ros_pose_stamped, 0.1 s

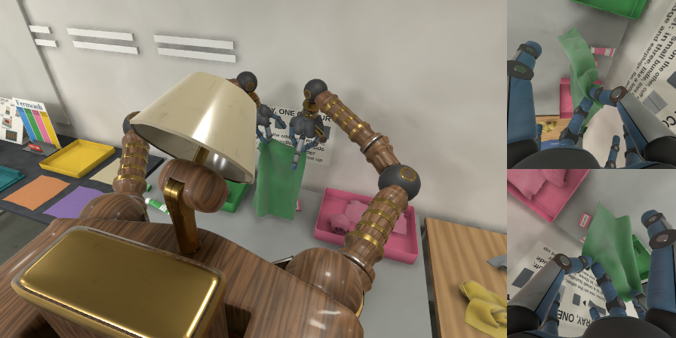R 811 -60 1238, 21 13 -97, -1 99 14, 1, tips 0 -12 179, 115 0 177, 3 10 178, -116 0 177. L 812 105 1239, 21 -20 -96, 56 83 -5, 1, tips 0 10 179, 115 0 177, -3 -11 179, -116 0 177. Base. Camera -249 -229 1908, 75 27 -60, 34 -94 -1
right_pose: {position: {x: 0.8114, y: -0.0598, z: 1.2381}, orientation: {x: 0.003, y: 0.992, z: 0.068, w: 0.104}}
right_gripper: {position: 0.0015}
right_thumb: {thumb_x: 0.0000, thumb_y: -0.0116, thumb_z: 0.1787}
right_index: {index_x: 0.1154, index_y: -0.0001, index_z: 0.1770}
right_middle: {middle_x: 0.0030, middle_y: 0.0095, middle_z: 0.1784}
right_ring: {ring_x: -0.1156, ring_y: 0.0002, ring_z: 0.1773}
left_pose: {position: {x: 0.8121, y: 0.1045, z: 1.2393}, orientation: {x: 0.286, y: 0.948, z: -0.065, w: 0.128}}
left_gripper: {position: 0.0010}
left_thumb: {thumb_x: 0.0000, thumb_y: 0.0096, thumb_z: 0.1790}
left_index: {index_x: 0.1154, index_y: 0.0001, index_z: 0.1769}
left_middle: {middle_x: -0.0032, middle_y: -0.0110, middle_z: 0.1795}
left_ring: {ring_x: -0.1155, ring_y: -0.0002, ring_z: 0.1766}
base: {forward: 0.0000, left: 0.0000, turn_left: 0.000}

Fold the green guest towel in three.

right_pose: {position: {x: 0.8113, y: -0.0598, z: 1.2383}, orientation: {x: 0.003, y: 0.992, z: 0.068, w: 0.104}}
right_gripper: {position: 0.0000}
right_thumb: {thumb_x: 0.0000, thumb_y: 0.0041, thumb_z: 0.1692}
right_index: {index_x: 0.1159, index_y: -0.0002, index_z: 0.1768}
right_middle: {middle_x: 0.0001, middle_y: -0.0122, middle_z: 0.1645}
right_ring: {ring_x: -0.1155, ring_y: 0.0002, ring_z: 0.1774}
left_pose: {position: {x: 0.8120, y: 0.1044, z: 1.2395}, orientation: {x: 0.286, y: 0.947, z: -0.065, w: 0.128}}
left_gripper: {position: 0.0000}
left_thumb: {thumb_x: 0.0000, thumb_y: -0.0065, thumb_z: 0.1687}
left_middle: {middle_x: -0.0005, middle_y: 0.0138, middle_z: 0.1635}
left_ring: {ring_x: -0.1152, ring_y: -0.0002, ring_z: 0.1767}
base: {forward: 0.0001, left: -0.0001, turn_left: 0.000}
